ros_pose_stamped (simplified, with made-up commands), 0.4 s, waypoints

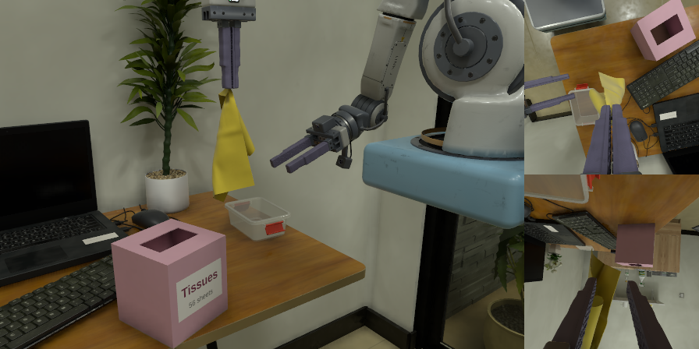R 676 135 929, 0 94 -34, -100 0 0, 39. L 691 243 1088, 0 0 -100, 10 99 0, 2. Camera 42 627 1134, 79 -55 -27, -57 -82 0
right_pose: {position: {x: 0.6763, y: 0.1347, z: 0.9289}, orientation: {x: -0.579, y: 0.579, z: 0.405, w: 0.406}}
right_gripper: {position: 0.0391}
left_pose: {position: {x: 0.6907, y: 0.2427, z: 1.0876}, orientation: {x: 0.052, y: 0.999, z: 0.002, w: 0.000}}
left_gripper: {position: 0.0017}

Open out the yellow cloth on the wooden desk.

left_gripper: {position: 0.0000}
